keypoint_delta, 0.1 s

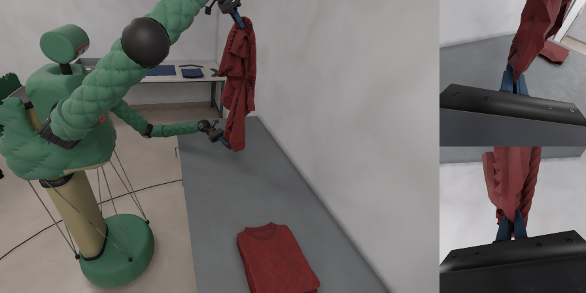R 101 131 1098, 62 77 14, -36 12 93, 8. L 94 811 1166, 76 22 -62, -63 1 -77, 3. Base. Camera 1814, 3 58 81, 100 -5 0

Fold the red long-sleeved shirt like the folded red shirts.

R509511468492507503495506495 L494473533488511491496509496 B500500500
